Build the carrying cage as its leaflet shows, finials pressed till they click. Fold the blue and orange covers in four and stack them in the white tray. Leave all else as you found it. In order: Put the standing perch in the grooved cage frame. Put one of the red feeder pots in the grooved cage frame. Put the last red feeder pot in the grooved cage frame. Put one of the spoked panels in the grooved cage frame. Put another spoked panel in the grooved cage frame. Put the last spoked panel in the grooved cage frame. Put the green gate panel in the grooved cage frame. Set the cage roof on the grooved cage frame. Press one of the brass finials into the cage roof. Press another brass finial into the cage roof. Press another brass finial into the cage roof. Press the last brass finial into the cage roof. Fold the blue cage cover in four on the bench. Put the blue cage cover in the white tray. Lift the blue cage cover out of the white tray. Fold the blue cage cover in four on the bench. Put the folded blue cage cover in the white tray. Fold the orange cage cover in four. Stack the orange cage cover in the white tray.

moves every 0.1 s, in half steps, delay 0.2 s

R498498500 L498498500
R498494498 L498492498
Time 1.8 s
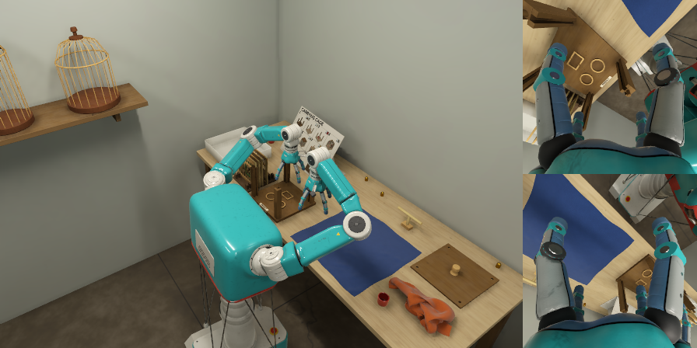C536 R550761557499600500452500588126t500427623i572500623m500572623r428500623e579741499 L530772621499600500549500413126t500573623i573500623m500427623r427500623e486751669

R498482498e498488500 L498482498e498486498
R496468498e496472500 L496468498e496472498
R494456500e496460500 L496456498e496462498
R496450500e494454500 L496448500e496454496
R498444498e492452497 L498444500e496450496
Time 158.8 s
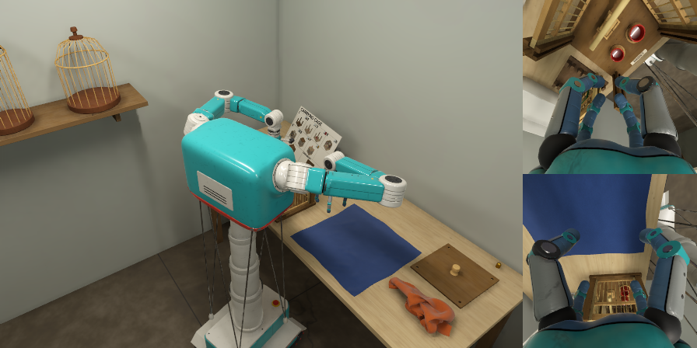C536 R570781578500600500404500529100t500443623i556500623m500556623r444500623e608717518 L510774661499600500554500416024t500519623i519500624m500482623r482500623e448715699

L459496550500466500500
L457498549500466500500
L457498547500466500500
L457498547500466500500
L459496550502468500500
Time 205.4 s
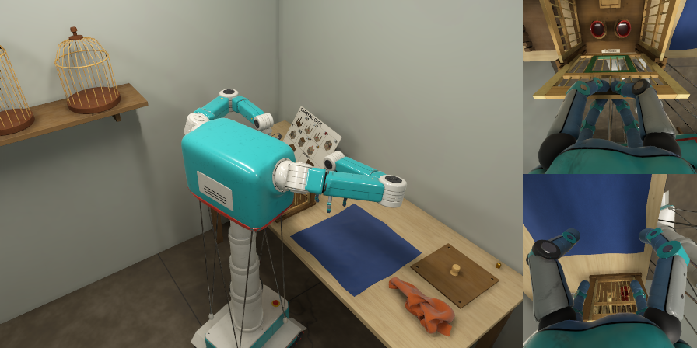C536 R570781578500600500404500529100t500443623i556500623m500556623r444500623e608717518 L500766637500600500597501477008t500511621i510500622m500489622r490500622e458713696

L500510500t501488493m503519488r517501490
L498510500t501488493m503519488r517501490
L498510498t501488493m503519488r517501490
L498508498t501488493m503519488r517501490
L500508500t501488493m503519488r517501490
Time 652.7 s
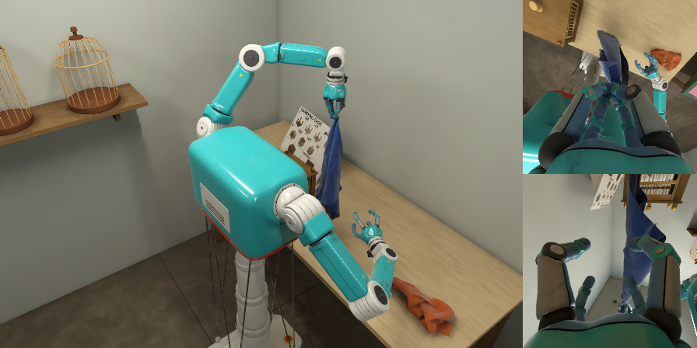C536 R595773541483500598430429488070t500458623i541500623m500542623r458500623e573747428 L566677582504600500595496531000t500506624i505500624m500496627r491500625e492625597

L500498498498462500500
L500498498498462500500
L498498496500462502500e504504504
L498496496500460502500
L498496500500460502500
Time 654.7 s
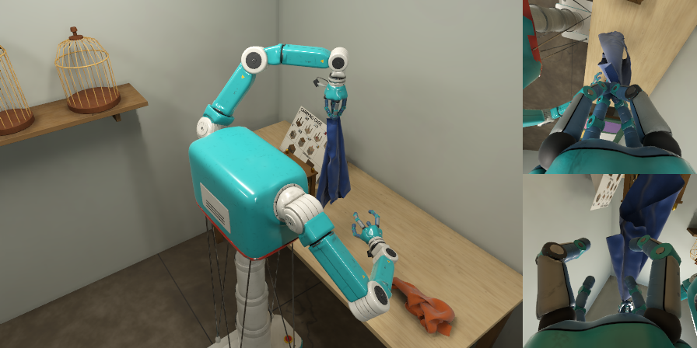C536 R595773540483500598430429488070t500458623i541500623m500542623r458500623e573747428 L566677580500600500490500600000t500506624i505500624m500496627r491500625e494626595

L498498500500482500500
L498498500500486502500
L498496498500488502500
L498498496500490500500
L498498498500492500500
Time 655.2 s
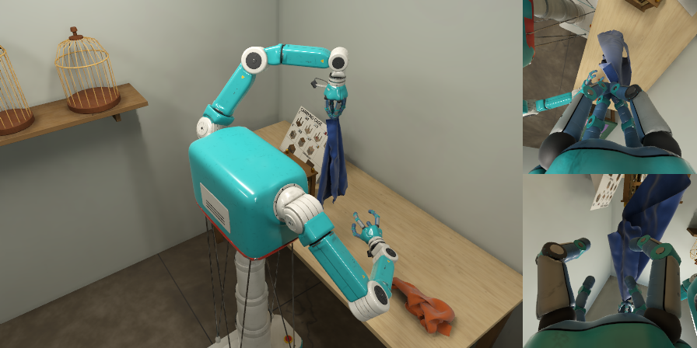C536 R595773540483500598430429488070t500458623i541500623m500542623r458500623e573747428 L566676580500600500474500597000t500506624i505500624m500496627r491500625e494627595

L498498500500494500500
hold
hold
hold
hold
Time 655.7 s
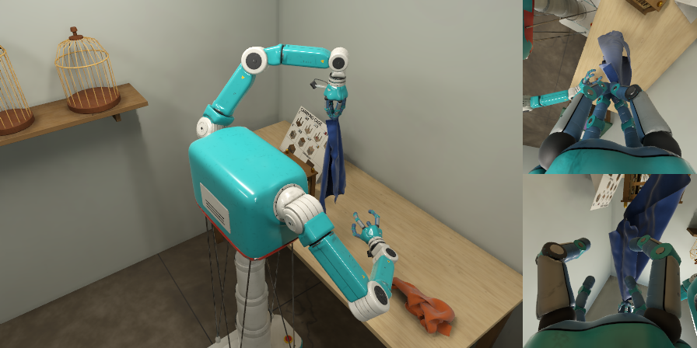C536 R595773540483500598430429488070t500458623i541500623m500542623r458500623e573747428 L566677580500600500471500596000t500506624i505500624m500496627r491500625e494626595

hold
hold
hold
hold
hold
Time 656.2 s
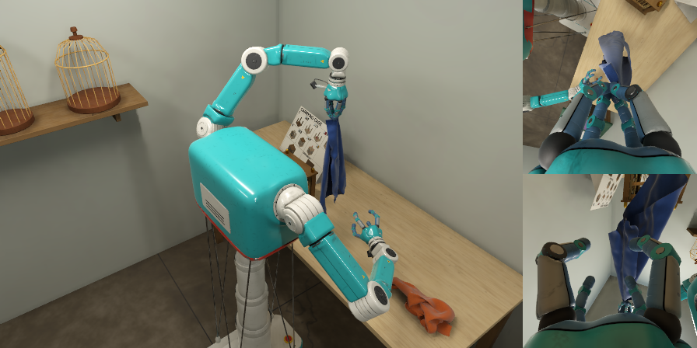C536 R595773540483500598430429488070t500458623i541500623m500542623r458500623e573747428 L566677580500600500471500596000t500506624i505500624m500496627r491500625e494626595

hold
hold
hold
hold
hold
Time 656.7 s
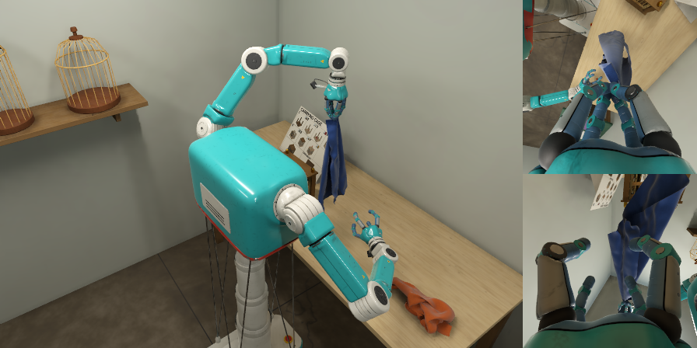C536 R595773540483500598430429488070t500458623i541500623m500542623r458500623e573747428 L566677580500600500471500596000t500506624i505500624m500496627r491500625e494626595

hold
hold
hold
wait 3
R478500503500510500500
R458502503500520500500
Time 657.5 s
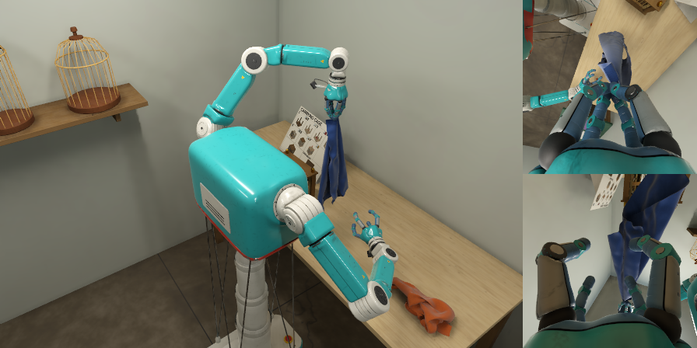C536 R595773540483500598430429488070t500458623i541500623m500542623r458500623e573747428 L566677580500600500471500596000t500506624i505500624m500496627r491500625e494626595

R446502503500524500500
R446502505500524500500
R450502505502524500500
R450502505502524500500
R448502505500526500500
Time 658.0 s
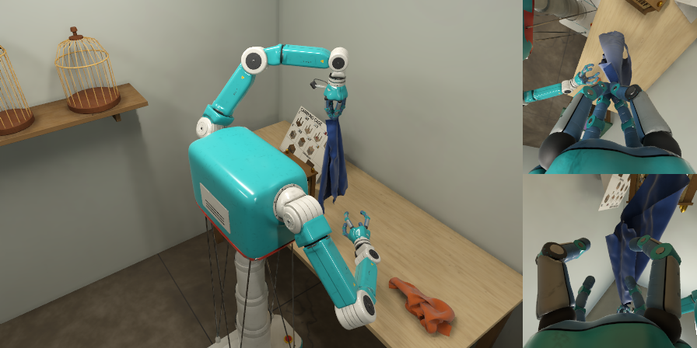C536 R584773542501500600429429501070t500458623i541500623m500542623r458500623e557754423 L565676579500600500471500596000t500506624i505500624m500496627r491500625e494626595

R447502507500526500500
R448502505500524500500
R448502505500524500500
R449502507500524500500
R453502507500522500500
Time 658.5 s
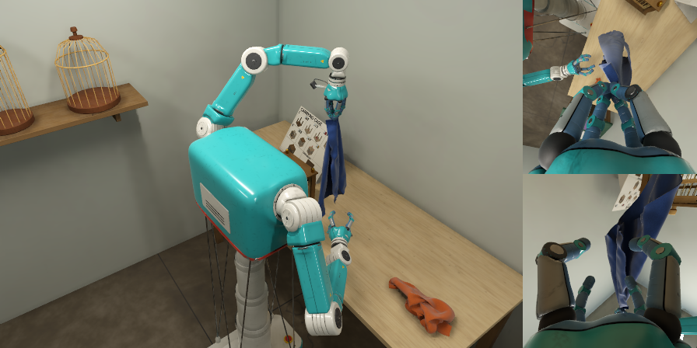C536 R571774543524500597432429517070t500458623i541500623m500542623r458500623e532763424 L565677580500600500471500596000t500506624i505500624m500496627r491500625e494626595

R470500504500514500500
hold
hold
hold
R498498500
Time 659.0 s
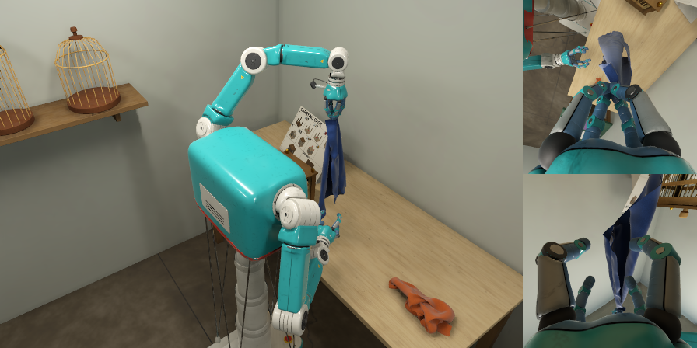C536 R564775544537500593434429526070t500458623i541500623m500542623r458500623e517765428 L565677580500600500471500596000t500506624i505500624m500496627r491500625e494626595

L496496500
hold
hold
hold
hold
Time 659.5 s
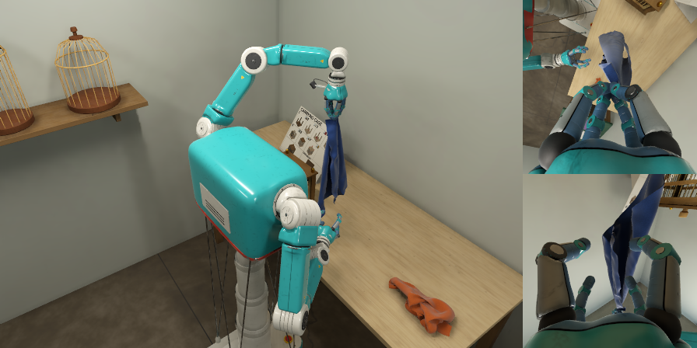C536 R564775544537500593434429526070t500458623i541500623m500542623r458500623e517765428 L565676580500600500471500596000t500506624i505500624m500496627r491500625e494626595

hold
hold
hold
R501492516500502500500t500502500i498500500m500497500r503500500
R504488532t500511500i489500500m500489500r511500500
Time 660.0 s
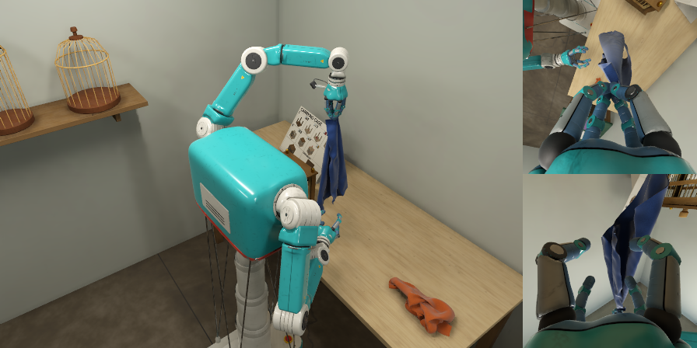C536 R564775544537500593434429526070t500458623i541500623m500542623r458500623e517765428 L565676580500600500471500596000t500506624i505500624m500496627r491500625e494626595

R506486538t500512500i488500500m500488500r512500500
R508488539t500512500i488500500m500488500r512500500
R508488539t500504499i494500499m500494498r507500498
R508490539t500511496i484500495m500483494r517500494
R508492539t500502499i497500499m500496499r504500499
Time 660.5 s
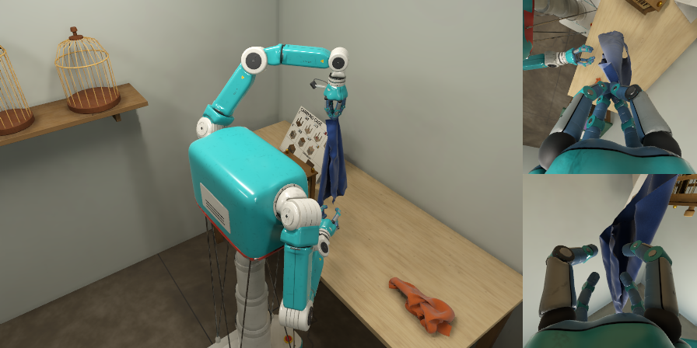C536 R566772554537500593435429526044t500472623i529500623m500529623r471500623e523770436 L565676580500600500471500596000t500506624i505500624m500496627r491500625e494626595

R512494537500502500500t500509498i488500496m500487496r512500496
R512494537t500497503i505500503m500506503r494500503
R512498537t500497502
R514496537t500495502i507500503m500508503
R516498537
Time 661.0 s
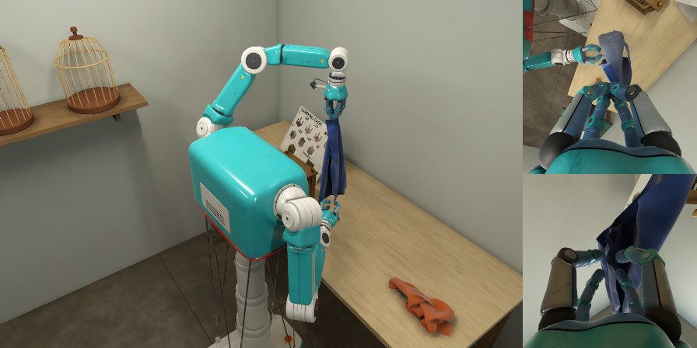C536 R568771564538500592435429527034t500476623i523500622m500523622r477500622e528773445 L565676580500600500471500596000t500506624i505500624m500496627r491500625e494626595

R516498537
R514498533
R509496521
hold
hold
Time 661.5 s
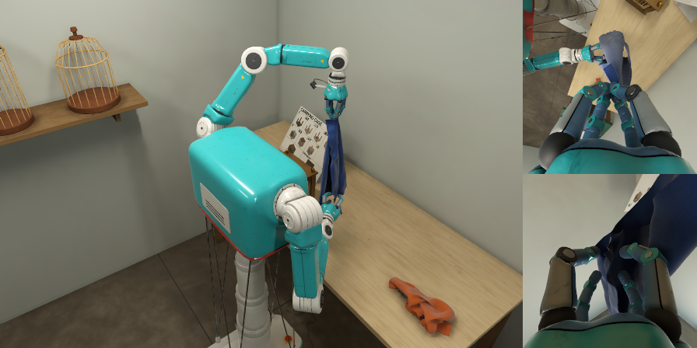C536 R572771573538500592435429527039t500474623i526500623m500526623r473500623e534775454 L565677580500600500471500596000t500506624i505500624m500496627r491500625e494626595

hold
hold
hold
Rt500505500i495500500m500495500r505500500
hold
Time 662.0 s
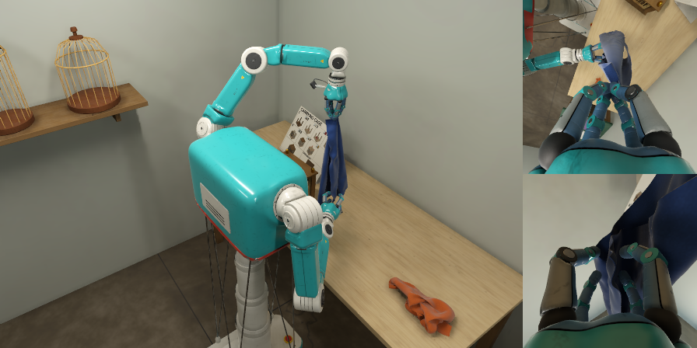C536 R572771573538500592435429527039t500474623i526500623m500527623r473500623e534775454 L565676580500600500471500596000t500506624i505500624m500496627r491500625e494626595

Rt500505500i494500500m500495500r505500500
Rt500505500i494500500m500495500r505500500
Rt500505500i494500500m500495500r505500500
Rt500505500i494500500m500495500r505500500
Rt500505500i494500500m500495500r506500500
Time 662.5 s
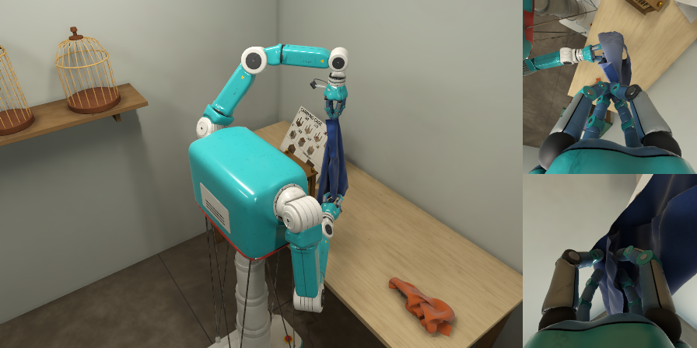C536 R572771573538500592435429527025t500481623i519500624m500520623r480500623e534775454 L565676580500600500471500596000t500506624i505500624m500496627r491500625e494626595

Rt500505500i494500500m500495500r506500500
Rt500505500i494500500m500495500r506500500
Rt500505500i494500500m500494500r506500500
Rt500505500i493500500m500494500r506500500
Rt500505500i493500499m500494500r507500499
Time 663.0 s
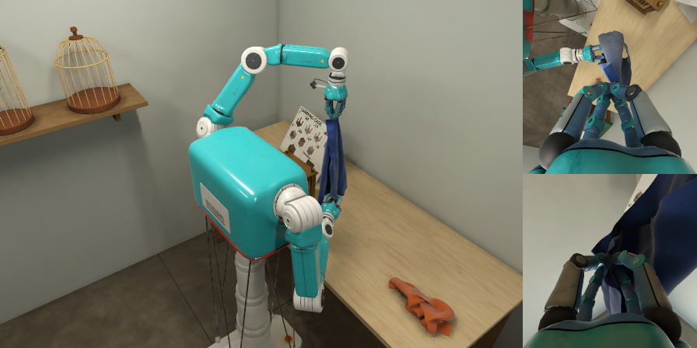C536 R572771573538500592435429527010t500489624i511500624m500512624r488500624e534775454 L565676580500600500471500596000t500506624i505500624m500496627r491500625e494626595

Rt500506499i491500499m500493499r508500498
Rt500507499i489500500m500492499r509500498
Rt500508499i493500499m500491500r504500498
Rt500503498i495500495m500491500
Rt500507497i490500494m500488498r509500496
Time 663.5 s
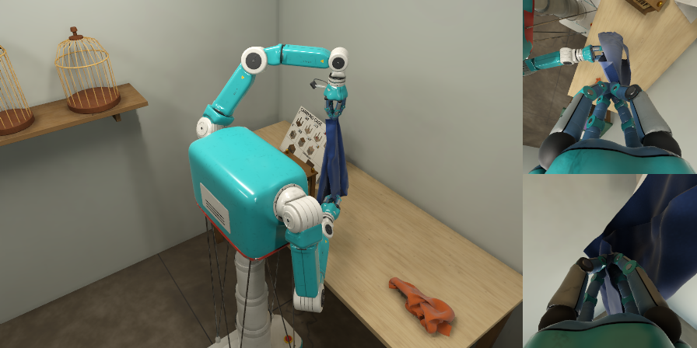C536 R572771573538500592435429527002t500492626i510500629m500507626r488500626e534775454 L565676580500600500471500596000t500506624i505500624m500496627r491500625e494626595

Rt500516491i472500487m500481487r523500488
Rt500524485i460500478m500471475r533500478
Rt500528480i455500468m500466466r538500470
Ri456500467m500467469
hold
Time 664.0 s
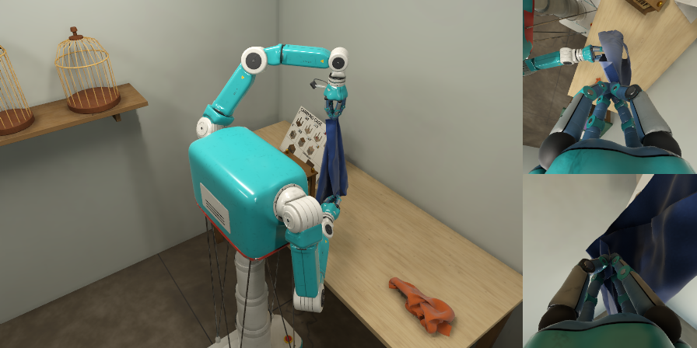C536 R572771573538500592435429527000t500492625i508500628m500504625r489500625e534775454 L565676580500600500471500596000t500506624i505500624m500496627r491500625e494626595

Rt500527480r536500471
hold
hold
hold
hold
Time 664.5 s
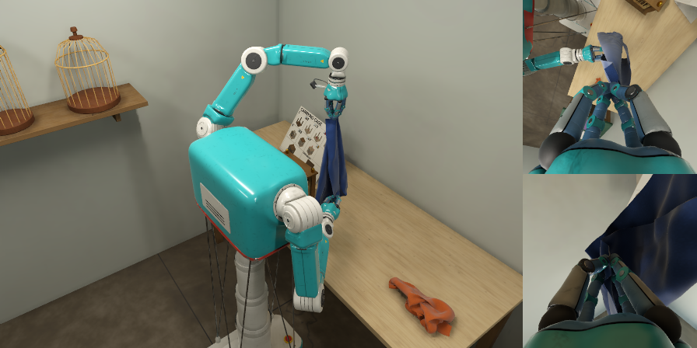C536 R572771573538500592435429527000t500492625i508500628m500504625r490500625e534775454 L565676580500600500471500596000t500506624i505500624m500496627r491500625e494626595

hold
hold
hold
hold
hold
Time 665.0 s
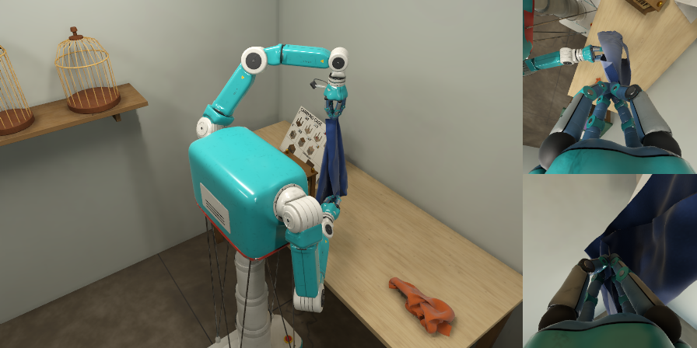C536 R572771573538500592435429527000t500492625i508500628m500504625r490500625e534775454 L565676580500600500471500596000t500506624i505500624m500496627r491500625e494626595

hold
hold
hold
hold
hold
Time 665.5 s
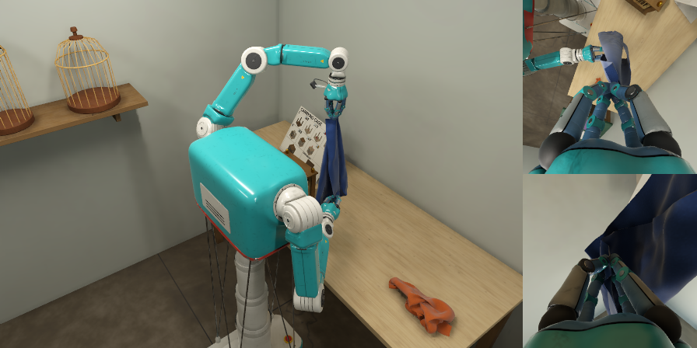C536 R572771573538500592435429527000t500492625i508500628m500504625r490500625e534775454 L565676580500600500471500596000t500506624i505500624m500496627r491500625e494626595

hold
R500498498
R502498496498498500500 L498498502
R504496492496496500500 L498498506
R507494490494494502500 L497498508
R509494489492492501500 L497498510
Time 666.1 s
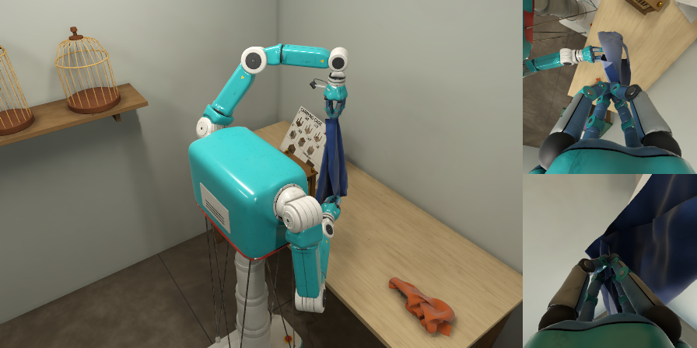C536 R573771572537501593434430527000t500492625i508500628m500504625r490500625e537775452 L565677580500600500471500596000t500506624i505500624m500496627r491500625e494626595

R513490485490490501500 L497498512
R515488481488490503500 L497500514
R517488479486488503500 L497500516
R521484477484484503500 L497502520
R524482475484482503500 L497504522
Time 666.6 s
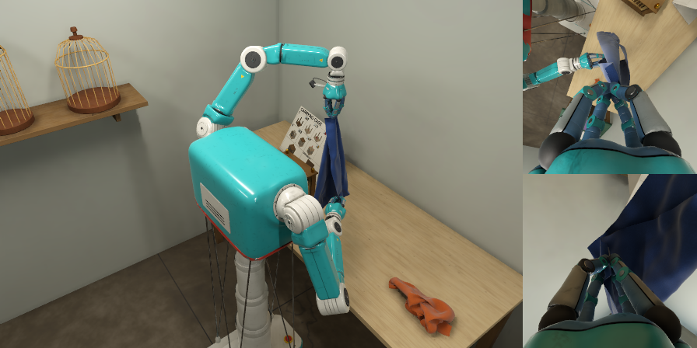C536 R576770568528512595434431528000t500492625i508500628m500504625r490500625e557767445 L565677584500600500471500596000t500506624i505500624m500496627r491500625e493626597

R526478472480480505500 L496506524
R528476468478478505500 L494506526
R532472468476476504500m500468471 L494508526
R532470466476476504500 L494510528
R534466466474480502500 L496512528
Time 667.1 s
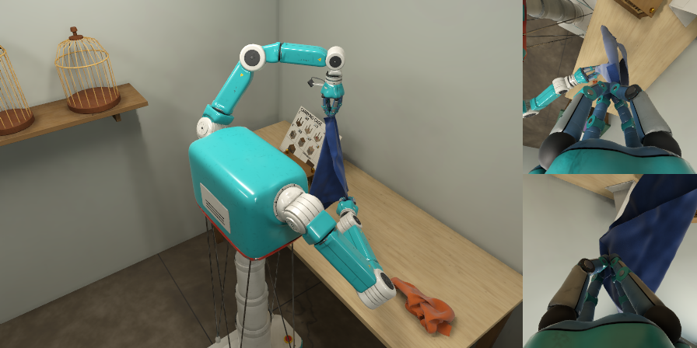C536 R583765560509530595431433528000t500492625i508500628m500504625r490500625e586740438 L564679590500600500471500596000t500506624i505500624m500496627r491500625e492626601

R534466466472482500500 L494512526
R530466472474486498500 L495512522
R523470477478488499500 L497512518
R519472479480488499500 L497512516
R519474481482490499500 L497510514
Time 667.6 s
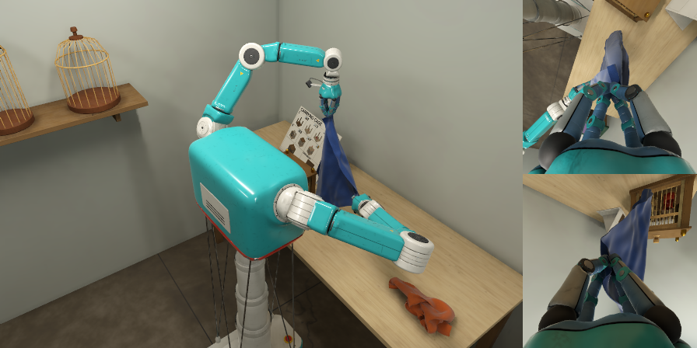C536 R591758552494551586426440531000t500492625i508500628m500504625r490500625e601702440 L563683597500600500471500596000t500506624i505500624m500496627r491500625e491627606

R515476487484490499500 L497510512
R513478489486492499500 L497510510
R511478489488492499500 L497510510
R513478487488492499500 L497508510
R515476487486494497500 L497508508
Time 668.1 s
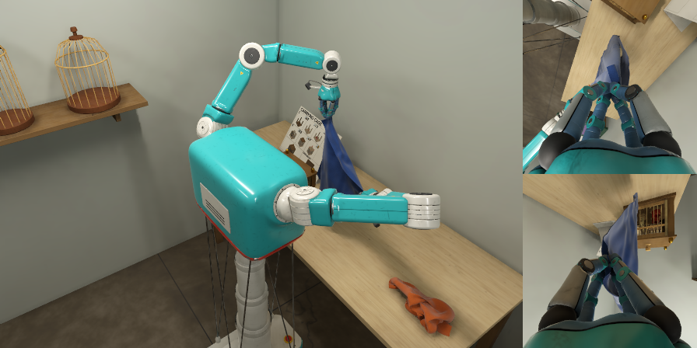C536 R596753548488562577423445533000t500492625i508500628m500504624r490500625e602672451 L563687601500600500471500596000t500506624i505500624m500496627r491500625e491628608

R515476487484494495500e477420553 L497508508
R513478487486492497500e480446531 L497510508
R513478487486492497500e483466513 L500510506
R513476487486492497500e486476499 L500510506
R515474487484494495500e486478493 L499512510
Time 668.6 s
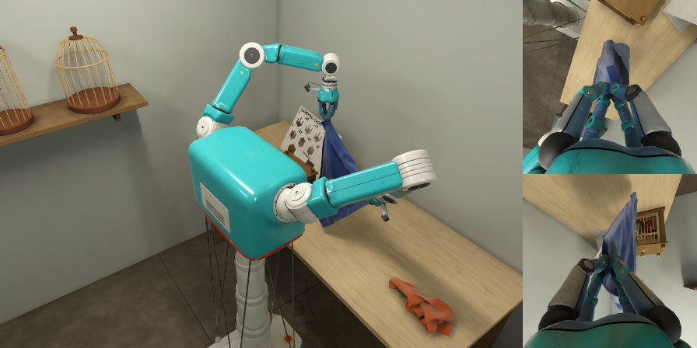C536 R600747545485572568419451534000t500492625i508500629m500504624r490500625e597653462 L563690603500600500471500596000t500506624i505500624m500496627r491500625e491628610

R515472487484494495500e488482495 L499514512
R515472487482492495500e488482499 L499514510e501510522
R519464483478488495500e484476503 L499518512500498498500e502516530
R523456481472486492500e479468509 L501526514
R525450482471486490500e477466517 L505530514
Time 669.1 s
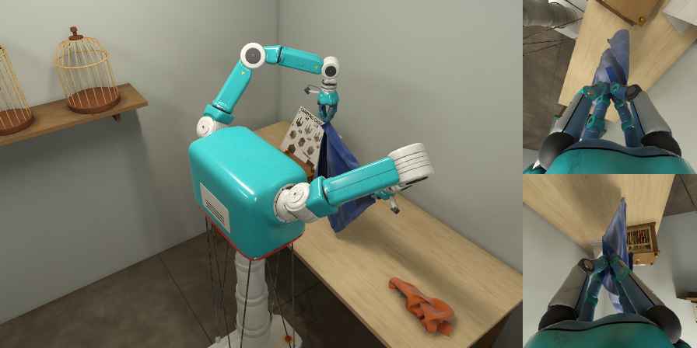C536 R605740541484582554415461534000t500492625i508500628m500503624r490500625e593648461 L563695606500600500470500595000t500506624i505500624m500496627r491500625e491631614

R523446481471486490500e479468519 L505532510
R521448483471486488500e483474517 L508532504
R519450487473486486500e487478517 L508532503
R517452489475488488500e489484515 L508530504
R515454491477490489500e491488513 L508528504
